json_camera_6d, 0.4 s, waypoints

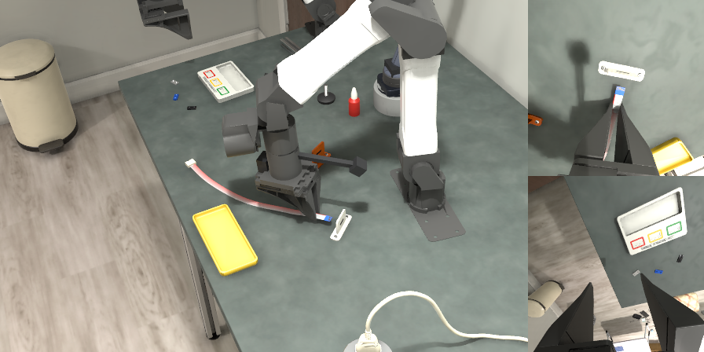R -178 -342 1671, 9 73 68, 25 64 -72, 75. L 90 66 1317, 15 76 63, -44 62 -64, 11. Camera 950, -9 -74 -66
{"right": {"position": [-0.178, -0.342, 1.671], "rotation": [0.963, -0.239, 0.125, 0.253, 0.643, -0.723], "gripper": 0.075}, "left": {"position": [0.090, 0.066, 1.317], "rotation": [0.885, 0.186, -0.428, -0.443, 0.624, -0.644], "gripper": 0.011}}

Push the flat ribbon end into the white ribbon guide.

{"right": {"position": [-0.178, -0.342, 1.671], "rotation": [0.963, -0.239, 0.125, 0.253, 0.643, -0.723], "gripper": 0.075}, "left": {"position": [0.103, 0.067, 1.315], "rotation": [0.883, 0.181, -0.434, -0.445, 0.621, -0.645], "gripper": 0.008}}
